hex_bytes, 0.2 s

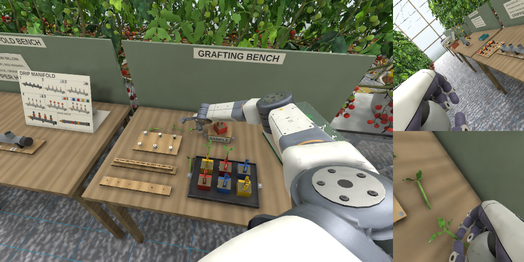R 12 685 694, 5 100 1, -23 0 97, 0, tips 17 37 106, 19 53 108, 7 43 69, -10 41 61, -21 40 55. L -602 321 77, -36 92 16, 84 39 -37, 6, tips 17 -32 106, 18 -62 107, 6 -44 74, -10 -40 66, -22 -39 59. Base. Head -38 45. Camera 720, 0 71 71, 100 0 0

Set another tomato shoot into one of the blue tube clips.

8D87726ED8598A1791FFF8008008008047F37F6800800800800800800800800800800800800800800800F01800800800800800800800800800800800800800800800800800800800800
